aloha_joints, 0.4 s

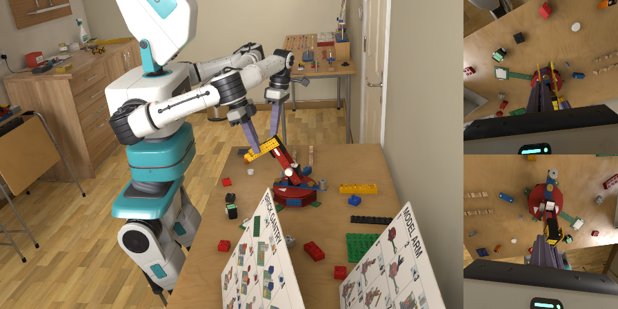R joints 106 -6 -97 63 -65 99 81, 433 55 1026, -17 -10 -98, -21 -97 14, 0. L joints 100 21 -90 123 -98 87 -91, 378 16 986, 30 -7 -95, 24 97 1, 2. Torso joints 365. Base. Camera 589 -1322 1607, -20 88 -42, 98 17 -10
[1.748, 0.359, -1.576, 2.144, -1.717, 1.526, -1.595, 0.02, 1.854, -0.102, -1.688, 1.096, -1.137, 1.730, 1.417, 0.00, 0.365, 0.000, 0.000, 0.000]

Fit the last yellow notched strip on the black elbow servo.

[1.747, 0.387, -1.576, 2.157, -1.718, 1.527, -1.603, 0.02, 1.854, -0.103, -1.688, 1.094, -1.137, 1.733, 1.416, 0.03, 0.365, 0.000, 0.000, 0.001]
